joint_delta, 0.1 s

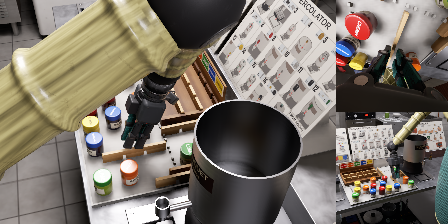R joints 127 19 32 112 -36 -47 64, 598 -68 74, -32 12 -94, -35 -94 0, 16. Torso joints 599. Camera 232 -666 842, 45 56 -69, 80 -60 2

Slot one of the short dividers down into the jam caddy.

R499499499500500503501500
